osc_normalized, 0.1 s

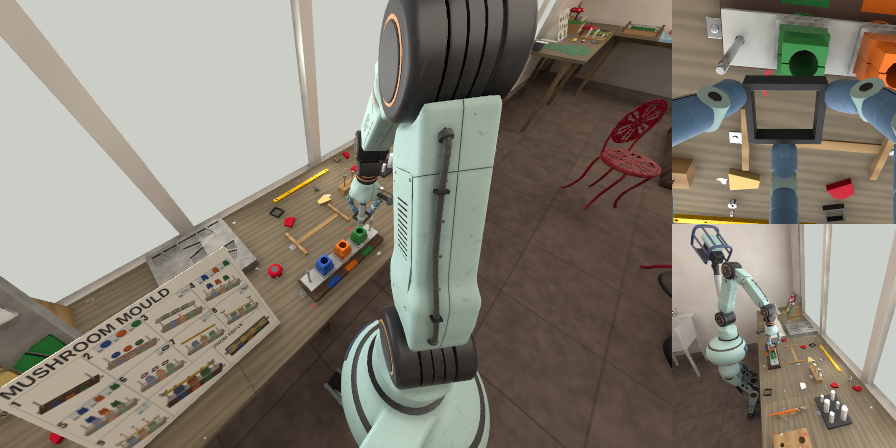R 309 -263 169, 0 -1 -100, 44 90 -1, 48, tips 0 -34 147, 30 19 148, -23 13 147. Base. Camera 24 156 725, 44 -45 -78, -72 -70 0

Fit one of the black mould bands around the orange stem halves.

[-0.004, 0.138, -0.055, -0.001, -0.006, -0.029, 0.54, 0.000, 0.000, 0.000, 0.000, 0.000, 0.000, 0.000, 0.000, 0.000, 0.000, 0.000, 0.000]
